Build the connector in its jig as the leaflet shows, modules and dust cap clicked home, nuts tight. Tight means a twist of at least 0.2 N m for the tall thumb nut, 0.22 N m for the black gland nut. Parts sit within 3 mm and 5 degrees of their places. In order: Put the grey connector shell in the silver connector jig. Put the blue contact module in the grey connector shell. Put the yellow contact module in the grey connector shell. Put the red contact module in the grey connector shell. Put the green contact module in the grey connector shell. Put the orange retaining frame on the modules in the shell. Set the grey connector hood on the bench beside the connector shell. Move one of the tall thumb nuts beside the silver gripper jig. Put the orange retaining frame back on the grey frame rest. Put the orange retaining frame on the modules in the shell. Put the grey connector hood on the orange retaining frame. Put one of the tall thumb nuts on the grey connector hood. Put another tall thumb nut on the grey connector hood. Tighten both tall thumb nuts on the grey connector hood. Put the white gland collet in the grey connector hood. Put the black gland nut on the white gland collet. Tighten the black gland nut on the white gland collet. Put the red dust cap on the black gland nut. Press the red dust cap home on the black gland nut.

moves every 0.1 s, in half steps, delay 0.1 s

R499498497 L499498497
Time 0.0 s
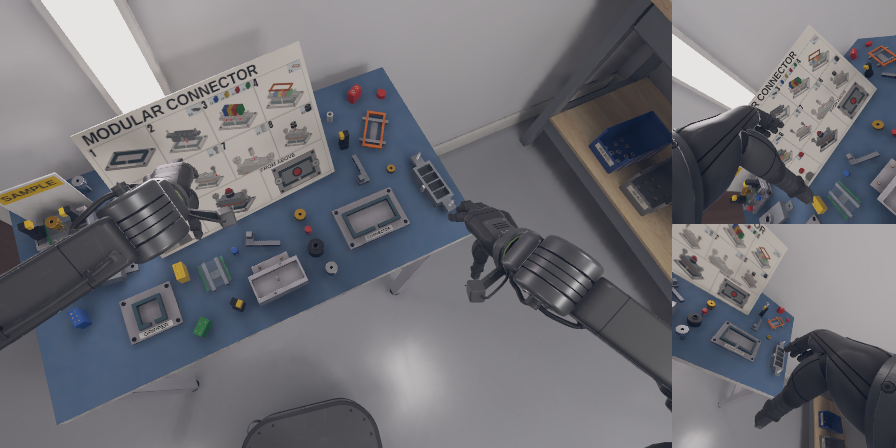C569 R555653300500600500478500598081t513490603i518589604m503590605r489590602l476588586e617623229 L449646313500600500522500402081t513510603i518411604m503410605r489410602l476412586e402597234

hold
Li501500500r500509501l500502501
Lm501500500r500536496l502520506
Li502500500m502500500r502554473l505545497
Lr502544457l506552473
Lr502521462l504533460
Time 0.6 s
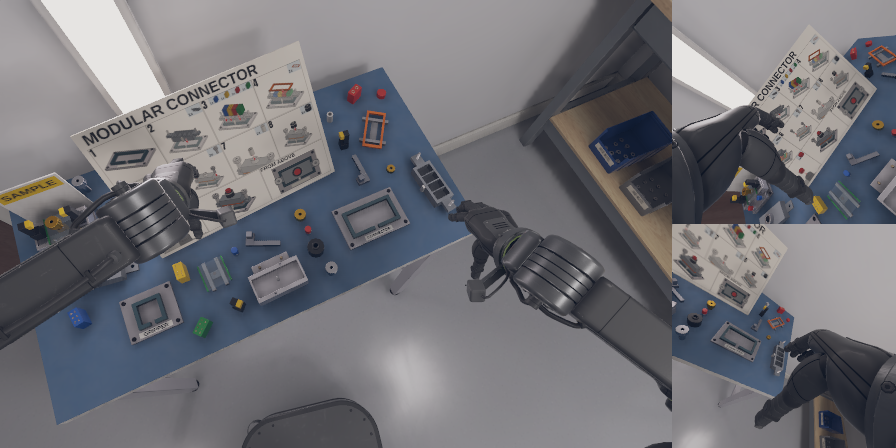C569 R555653300500600500478500598081t513490603i518589604m503590605r489590602l476588586e617623229 L449646313500600500522500402081t513510603i519411604m504410605r489446597l478434591e402597234

Ll502511468
Ll500500488
Lr500500498l500499496
Lr500500498
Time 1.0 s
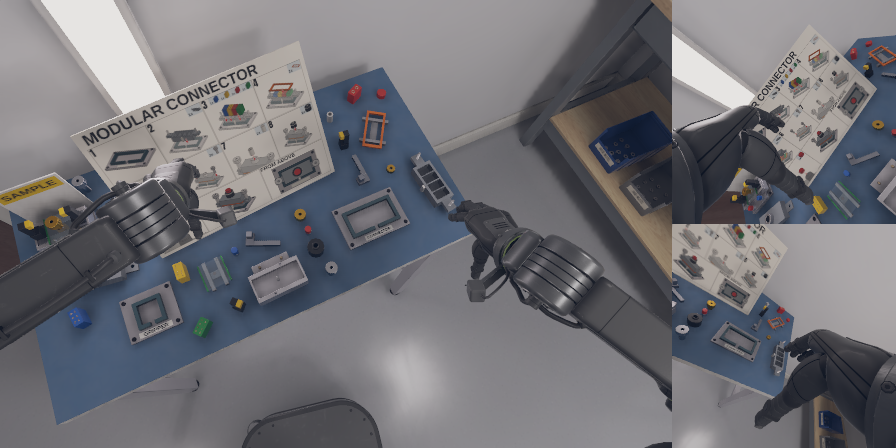C569 R555653300500600500478500598081t513490603i518589604m503590605r489590602l476588586e617623229 L449646313500600500522500402081t513511603i520411604m505410605r491467559l482467551e402597234

Ri501500500r500491501l500498501 Ll500500498
Rm501500500r500464495l502480506 Lr500500498l500500499
Ri502500500m502500500r502446473l505455497
Rr502456456l506448473
Rl503467461 Lr500499499
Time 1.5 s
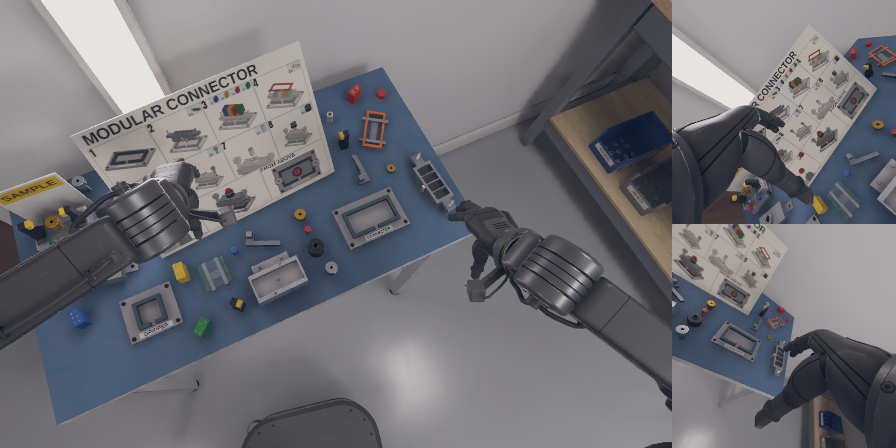C569 R555653300500600500478500598081t513490603i519589604m505590605r490543588l479554589e617623229 L449646313500600500522500402081t513511603i520411604m505410605r491467556l482467550e402597234

Rl502489470
Rl500500486
Rr500501496l501500495
R495498496499500502500l500501497
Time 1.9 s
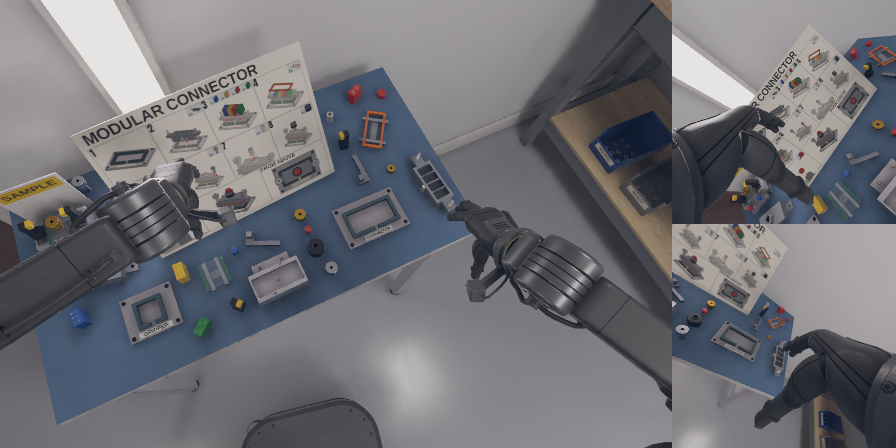C569 R555653300500600500478500598081t513489603i520589604m505590605r491533559l482532552e617623229 L449646313500600500522500402081t513511603i520411604m505410605r492466556l482467550e402597234

R487500494497502510500r500501497
R472502489491506522500
R453504483481512538500
R432502476471518556500
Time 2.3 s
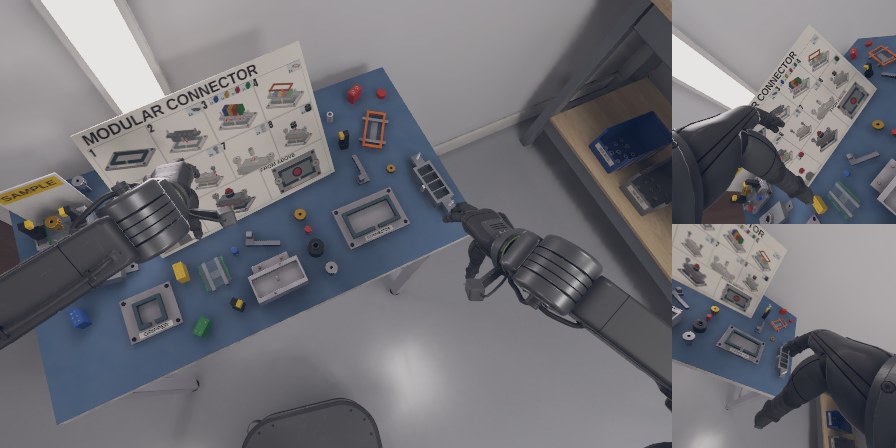C569 R552654299492600497480502598081t513489603i520589604m505590605r491534556l482533550e617623229 L449646313500600500522500402081t513511603i520411604m505410605r492466556l482467550e402597234

R413494471459526573500
R399480469446536590500
R390462470430546604500
R390442477415556613500
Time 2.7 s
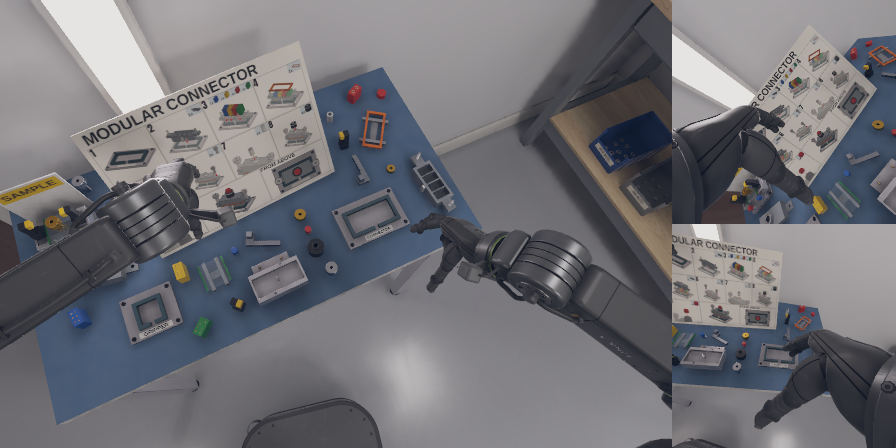C569 R535652294449583478491520598081t513489603i520589604m505590605r491534556l482533550e616623231 L449646313500600500522500402081t513511603i520411604m505410605r492466556l482467550e402597234

R397420494397568622500
R415406516378576629500
R438398547360584633500
R470406579342588636500
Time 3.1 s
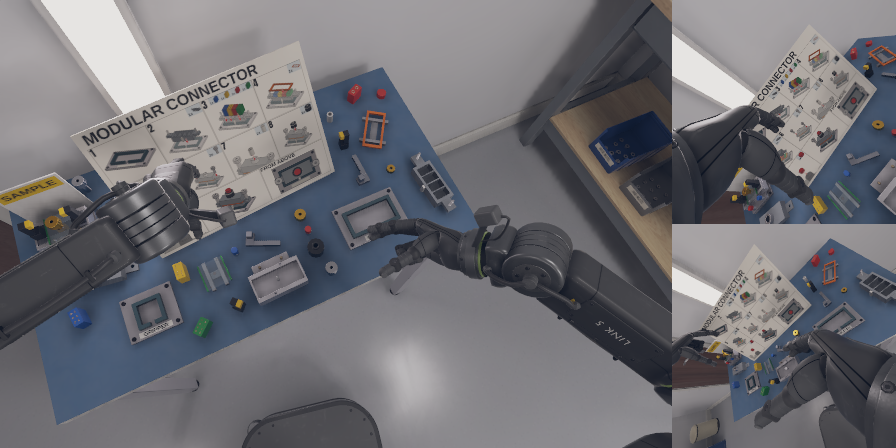C569 R517637294403512479493571570081t513489603i520589604m505590605r491534556l482533550e615622233 L449646313500600500522500402081t513511603i520411604m505410605r492466556l482467550e402597234

R504428611329592636500
R539456643321594637500
R569492663318598638500
R590532664320602639500
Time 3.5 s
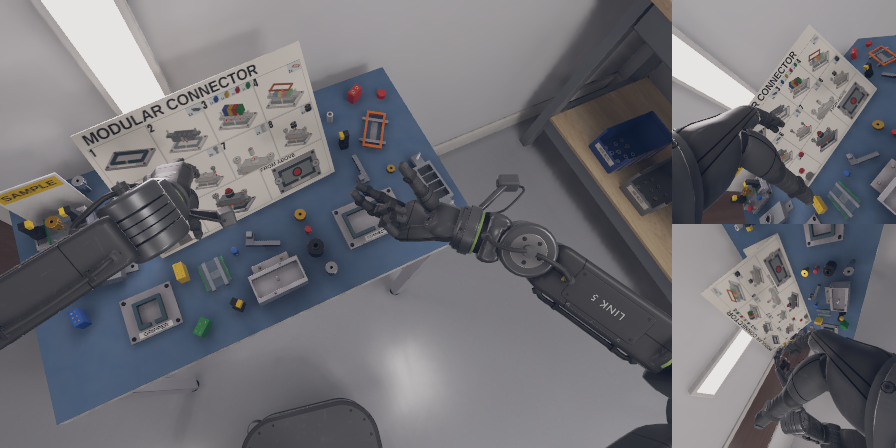C569 R519623316430453554444583500081t513489603i520589604m505590605r491534556l482533550e614623237 L449646313500600500522500402081t513511603i520411604m505410605r492466556l482467550e402597234

R600572646326604639500
R599604616336606636500
R592628580346608631500
R578636544358608620500
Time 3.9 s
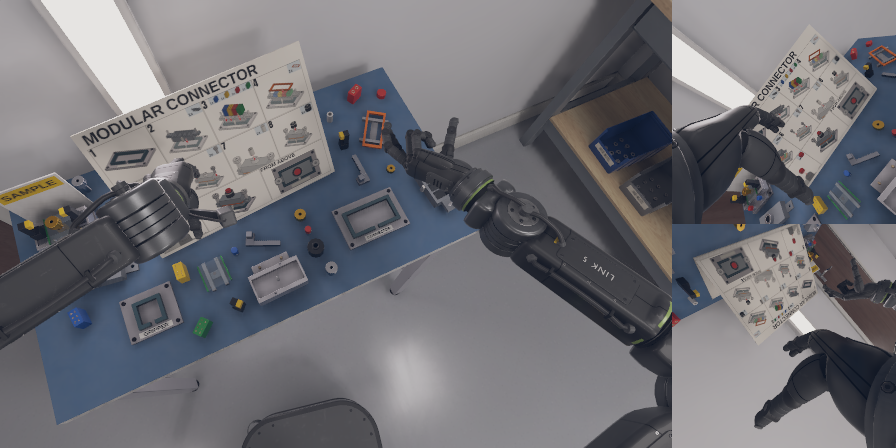C569 R538637343501512599400507501081t513489603i520589604m505590605r491534556l482533550e610620243 L449646313500600500522500402081t513511603i520411604m505410605r492466556l482467550e402597234

R561634514370608609500
R542622486385604595500
R526606471398596580500e472494533
R513588460414586564500
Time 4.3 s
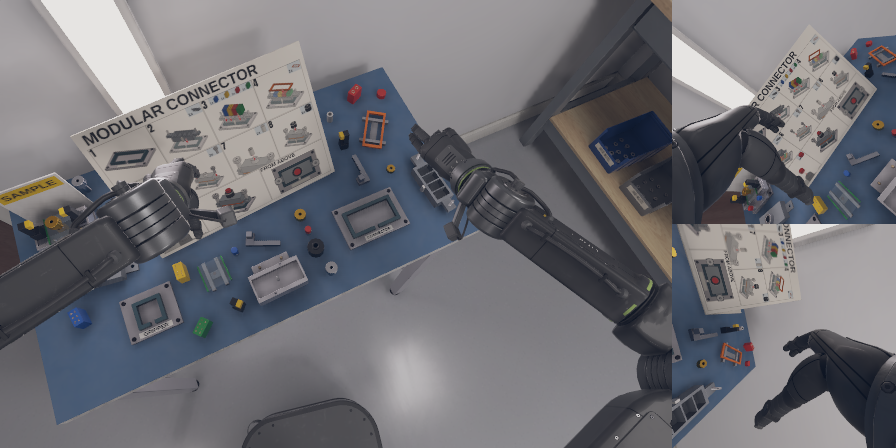C569 R549662344519583552431474567081t513489603i520589604m505590605r491534556l482533550e606621249 L449646313500600500522500402081t513511603i520411604m505410605r492466556l482467550e402597234

R505570459429574550500
R500552462444558536500
R497534470460542525500
R496518480474526515500
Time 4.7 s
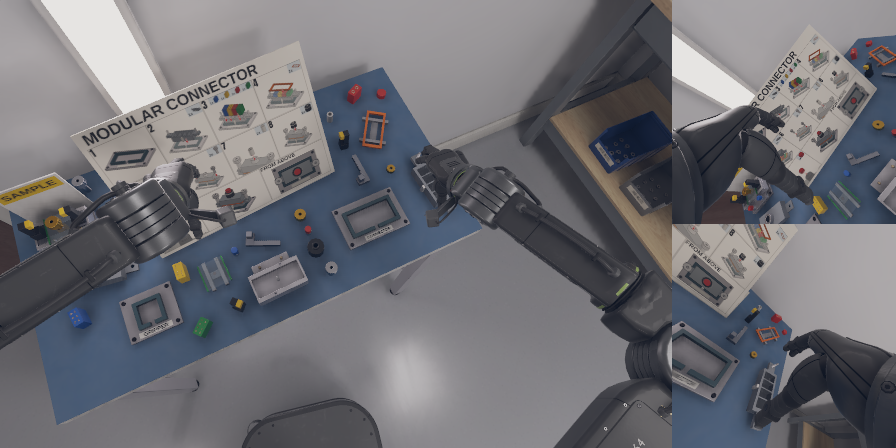C569 R550675337504600508471493595081t513489603i520589604m505590605r491534556l482533550e603620253 L449646313500600500522500402081t513511603i520411604m505410605r492466556l482467550e402596234

hold
hold
hold
hold
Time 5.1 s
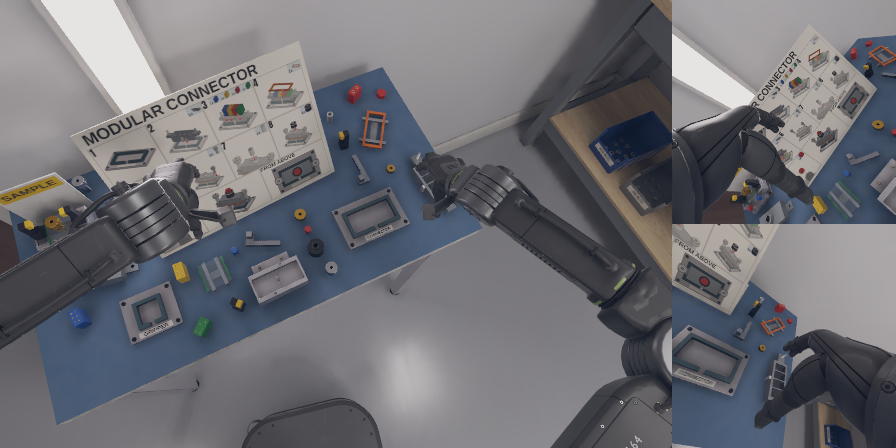C569 R549677335500600500479500598081t513489603i520589604m505590605r491534556l482533550e602620254 L449646313500600500522500402081t513511603i520411604m505410605r492466556l482467550e402596234

hold
hold
R497496495
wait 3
R507490511500510500500t500503501i500494501m500497500
R515486526500520500500t500509501i500488501m500491500
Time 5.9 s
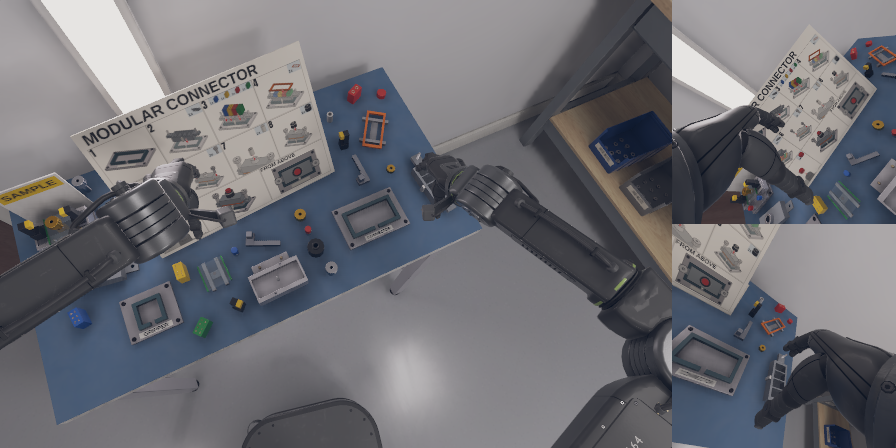C569 R549676334500600500479500598081t513489603i520589604m505590605r491534556l482533550e602620254 L449646313500600500522500402081t513511603i520411604m505410605r492466556l482467550e402596234

R519486538500532500500t500512501i500487501m500488500
R522490541502540501500t500511500i500495500m500489500
R522494541502546501500t500504500i500497500m500495500e468488527
R521496538503548499500t500501500i500499500m500499500
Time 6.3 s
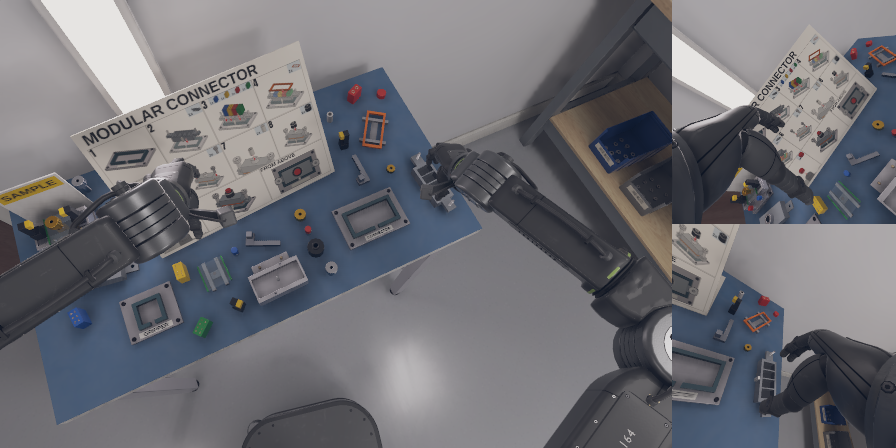C569 R553675341499600499498501600062t513502604i520576606m505577605r491534556l482533550e599619256 L449646313500600500522500402081t513511603i520411604m505410605r492466556l482467550e402596234

R521498538501548498500t500509500i500494500m500495500r500500499l501500499
R521502538501548498500t500502500i500499500m500498500r501500500l501500500
R521508538501548498500t500509500i500497500m500495500r500500499
R518516535503548499500t500497500i500502500m500501500r500500501
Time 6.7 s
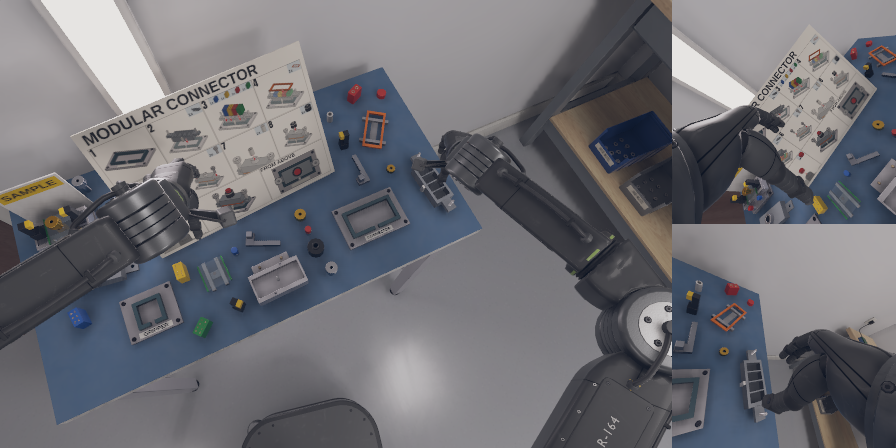C569 R557675348500600500526501597054t513507605i520573606m505574605r492534555l482533550e593618261 L449646313500600500522500402081t513511603i520411604m505410605r492466556l482467550e402597234

R515526530502548501500
R513532523502548501500
R510540516501548498500e447516533
R505542510501548498500r500500499e445516533
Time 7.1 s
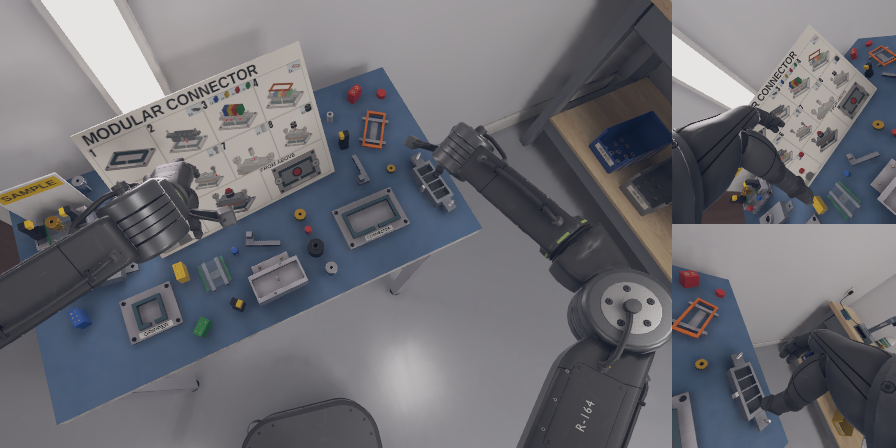C569 R560679354499600500552501585057t513505605i520574606m505574605r492534556l483533550e586620267 L449646313500600500522500402081t513511603i520411604m505410605r492466556l482467550e402596234

R501544504501548498500
R500546500501548498500
R499548497501548498500
R499550496500546500500
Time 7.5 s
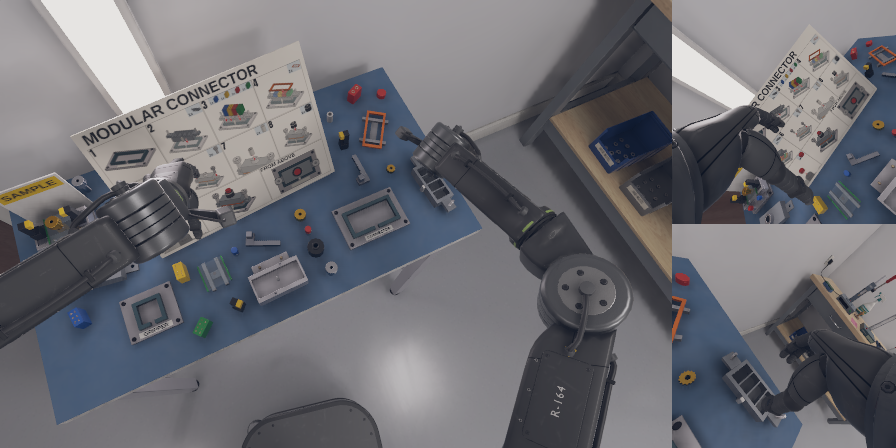C569 R560688355500600500574500567058t513504605i520574606m505574605r492534555l483533550e577623272 L449646313500600500522500402081t513511603i520411604m505410605r492466556l482467550e402596234

R499552497500538500500
R499554497500526500500
R499546497501514498500
R499534496
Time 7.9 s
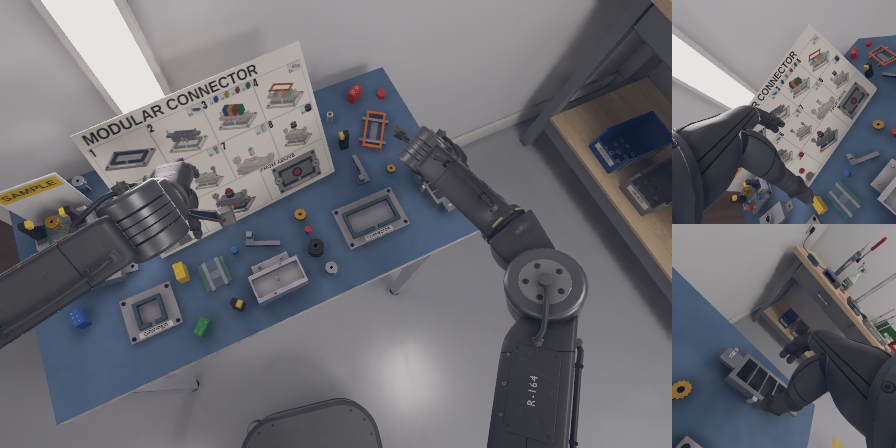C569 R560697355500600500586501550058t513504605i520574606m505574605r492534555l483533550e570629275 L449646313500600500522500402081t513511603i520411604m505410605r492466556l482467550e402596234

R499520496
hold
hold
hold
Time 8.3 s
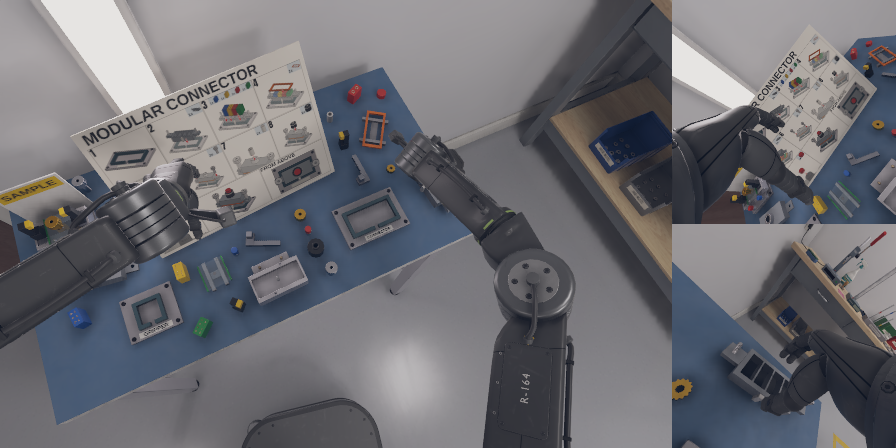C569 R560701355500600500587500549058t513504605i520574606m505574605r492534555l483533550e568632276 L449646313500600500522500402081t513511603i520411604m505410605r492466556l482467550e402596234

hold
R499508496
R499520496
R499528496
R499532496
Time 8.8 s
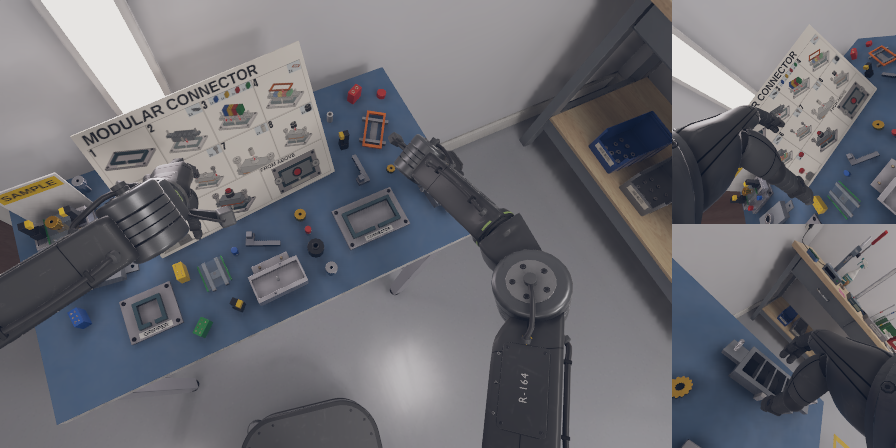C569 R560703355500600500587500549058t513504605i520574606m505574605r492534555l483533550e568633276 L449646313500600500522500402081t513511603i520411604m505410605r492466556l482467550e402596234

R501530496
R501524496t500502500i500498500m500497500e484512503
R501516496t500504500i500496500m500495500
R499510496t500504500m500495500
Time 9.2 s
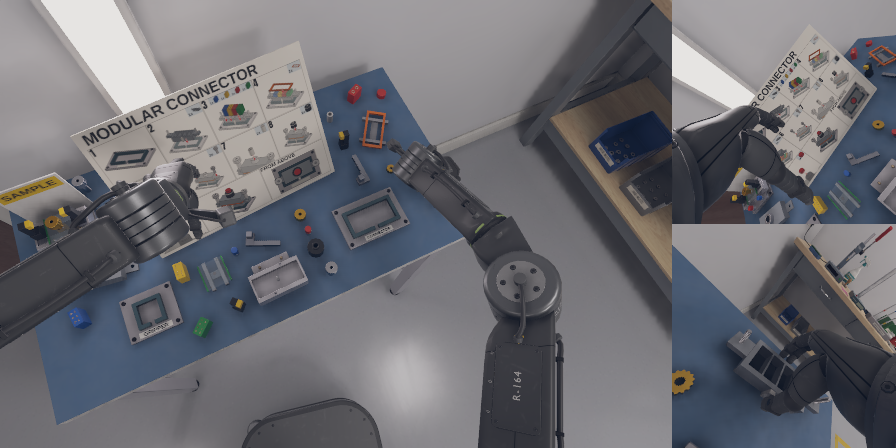C569 R560708354500600500587500549056t513505605i520573606m505573605r492534555l483533550e566636276 L449646313500600500522500402081t513511603i520411604m505410605r492466556l482467550e402596234

Rt500504500i500496500m500495500
Rt500504500i500496500m500495500
Rt500504500i500496500m500500499
Rt500503500i500499500m500498500
R499498497t500513499i500495500m500494499r500500498l500500499
Rt501522497i499490499m500489498l500500498
Rt502524495i499488498m500487497r500500497
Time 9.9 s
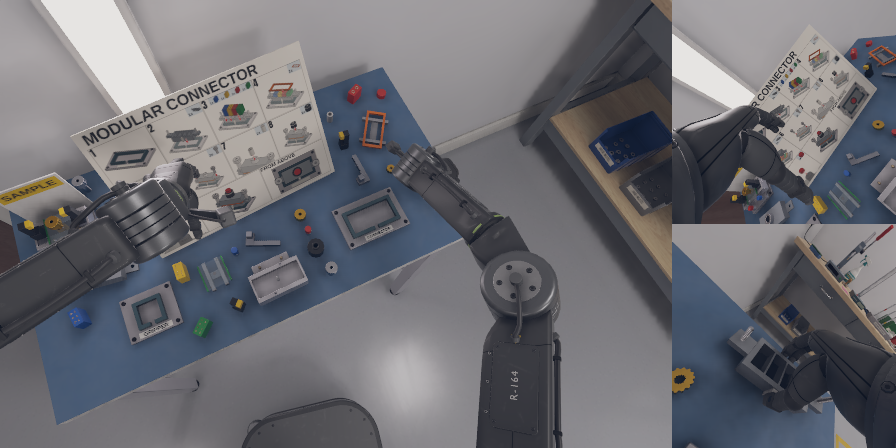C569 R560709354500600500587500549047t513509605i520569606m505569605r492534554l482533549e565636276 L449646313500600500522500402081t513511603i520411604m505410605r492466556l482467550e402596234

Rt502525495i499487498m500486497l500500498
R499488497r500500498l501500498 L490496492t500495501i500508501m500506500
R499470496499498502500r500500498 L474490483t500489501i500514501m500511500
R494454494499488502500r500500498l500500498 L447486470500498500500t500489501i500514501m500512500
R487446487501476503500 L418488454500494500500t500487500i500511500m500512500
